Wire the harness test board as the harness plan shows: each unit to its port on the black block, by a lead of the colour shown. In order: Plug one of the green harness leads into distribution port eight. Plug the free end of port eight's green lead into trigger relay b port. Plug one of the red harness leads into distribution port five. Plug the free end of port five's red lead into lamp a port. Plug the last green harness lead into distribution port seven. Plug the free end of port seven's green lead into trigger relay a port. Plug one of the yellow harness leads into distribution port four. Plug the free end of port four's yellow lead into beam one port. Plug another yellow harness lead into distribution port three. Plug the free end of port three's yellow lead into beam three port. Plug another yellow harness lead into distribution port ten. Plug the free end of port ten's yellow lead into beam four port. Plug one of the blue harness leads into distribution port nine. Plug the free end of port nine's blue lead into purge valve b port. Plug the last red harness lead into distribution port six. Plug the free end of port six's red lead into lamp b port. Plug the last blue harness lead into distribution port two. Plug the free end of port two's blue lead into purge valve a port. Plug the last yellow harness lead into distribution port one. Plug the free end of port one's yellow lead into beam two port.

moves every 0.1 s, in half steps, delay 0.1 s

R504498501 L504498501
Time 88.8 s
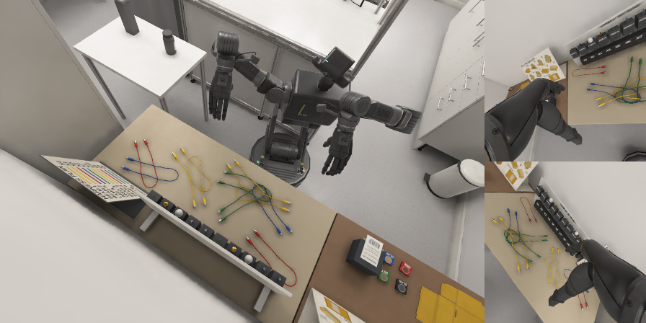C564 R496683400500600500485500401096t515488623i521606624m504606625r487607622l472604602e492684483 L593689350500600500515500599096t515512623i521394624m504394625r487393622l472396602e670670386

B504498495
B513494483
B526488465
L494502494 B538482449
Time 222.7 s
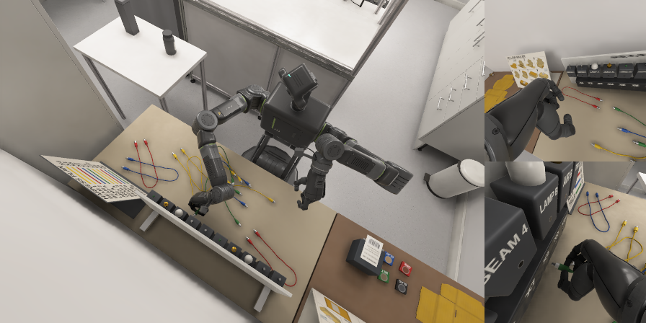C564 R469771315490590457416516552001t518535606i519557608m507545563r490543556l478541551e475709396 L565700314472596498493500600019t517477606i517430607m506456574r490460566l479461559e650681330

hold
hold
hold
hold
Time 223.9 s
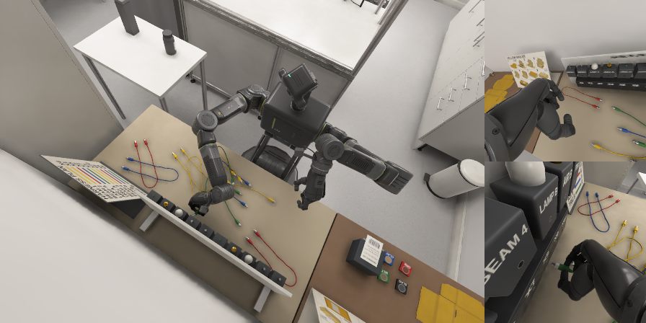C564 R469771315490590457416516552001t518535606i519557608m507545563r490543556l478541551e475709396 L565700314472596498493500600019t517477606i517430607m506456574r490460566l479461559e650681330

hold
hold
hold
hold
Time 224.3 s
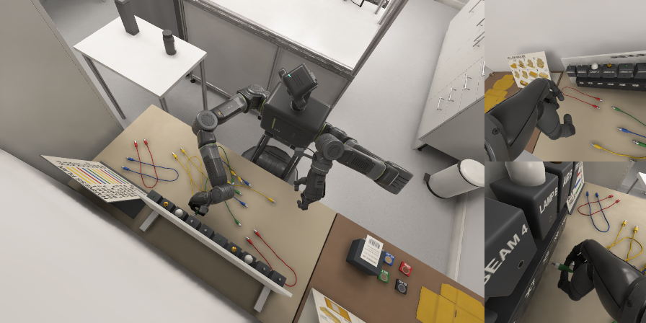C564 R469771315490590457416516552001t518535606i519557608m507545563r490543556l478541551e475709396 L565700314472596498493500600019t517477606i517430607m506456574r490460566l479461559e650681330

hold
R496496499
R494496494
R491498489
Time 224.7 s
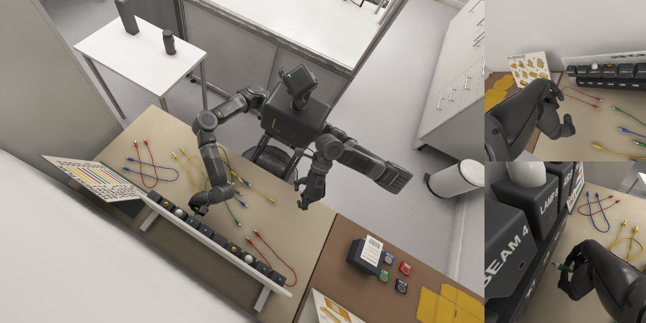C564 R469771314490590457416516552001t518535606i519557608m507545563r490543556l478541551e476709396 L565700314472596498493500600019t517477606i517430607m506456574r490460566l479461559e650681330

R491498489
R491496489
R493494489
hold
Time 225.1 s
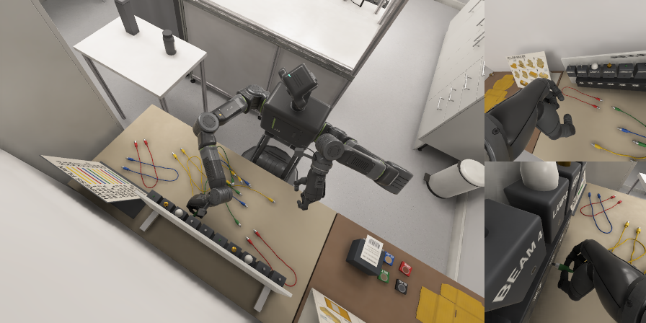C564 R467771312490590457416516552001t517535606i518557608m507545563r490543556l478541551e477710394 L565700315472596498493500600019t517477606i517430607m506456574r490460566l479461559e650681330

R498494495
hold
hold
hold
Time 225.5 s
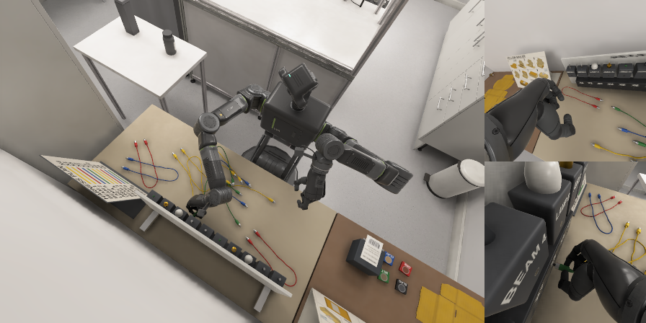C564 R467771311490590457416516552001t517535606i518557608m507545563r490543556l478541551e477710394 L565700315472596498493500600019t517477606i517430607m506456574r490460566l479461559e649681330

hold
hold
hold
hold
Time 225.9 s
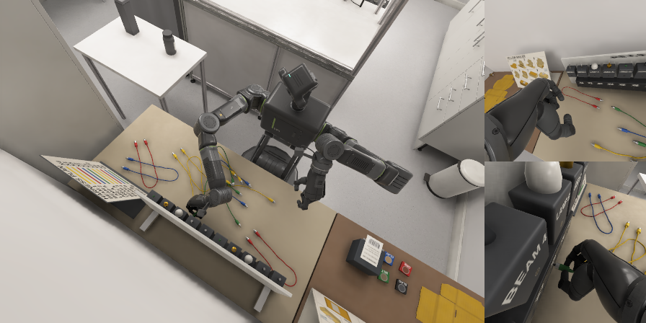C564 R467771311490590457416516552001t517535606i518557608m507545563r490543556l478541551e477710394 L565700315472596498493500600019t517477606i517430607m506456574r490460566l479461559e649681330

hold
hold
hold
hold
